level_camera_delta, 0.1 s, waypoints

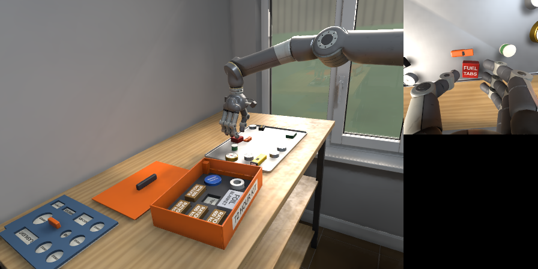R 126 423 1142, -2 100 2, -73 0 -68, 49, tips 0 -37 176, 30 35 178, 0 35 178, -30 35 178. Base. Camera 484, -3 35 94, 100 9 0

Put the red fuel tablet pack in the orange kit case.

R500522500500500500499t500500500i500500500m500499499r500500500
